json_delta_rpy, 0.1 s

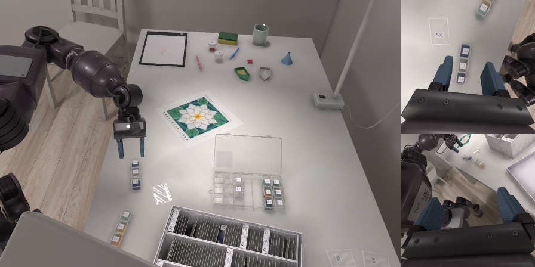R 614 -87 301, -30 90 -32, 90 17 -39, 94. L 337 521 114, 46 -33 -82, -57 -82 1, 52. Camera 980 143 929, -49 51 -70, 69 72 5

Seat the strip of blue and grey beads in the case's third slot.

{"left": {"position": {"x": 0.6, "y": 0.7, "z": -4.8}}}
